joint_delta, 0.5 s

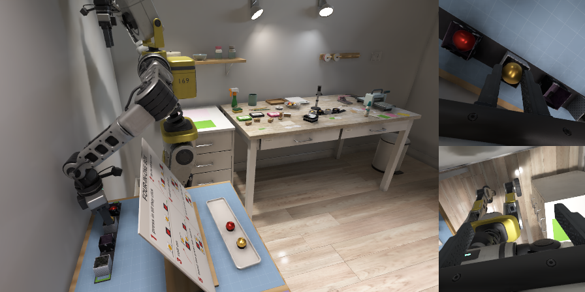R joints 157 47 -99 115 -31 106 -107, 228 -170 1310, 0 0 -100, 0 -100 0, 110. L joints 46 90 -84 102 86 -61 30, 263 470 830, -15 -4 -99, -31 95 0, 27. Torso joints 469. Base. Camera 80 1128 1372, -25 -86 -44, -96 28 -1

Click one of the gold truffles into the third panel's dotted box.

L501501501501500499500506 B500500500
